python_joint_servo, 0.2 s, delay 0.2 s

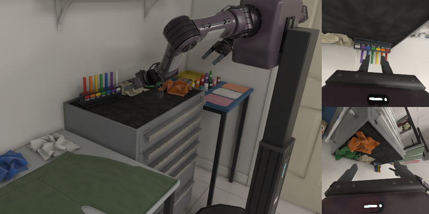R joints 66 95 -86 133 -31 10 64, 402 -186 1160, 35 65 -67, -88 47 0, 110. L joints 63 86 -111 122 19 -40 83, 504 349 1087, 84 8 -53, -10 100 -1, 32. Torso joints 931. Base. Camera -416 1278 1545, 57 -73 -39, -77 -64 7
right.servo_j([1.151, 1.653, -1.497, 2.319, -0.534, 0.173, 1.115])
right.gripper.move(0.110)
left.servo_j([1.108, 1.493, -1.930, 2.124, 0.340, -0.690, 1.456])
left.gripper.move(0.032)
torso.move(0.931)
base.move(0.000, 0.000, 0.000)

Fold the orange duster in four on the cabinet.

right.servo_j([1.154, 1.617, -1.493, 2.289, -0.546, 0.170, 1.124])
left.servo_j([1.114, 1.470, -1.922, 2.092, 0.310, -0.684, 1.484])
base.move(-0.043, -0.027, 0.111)
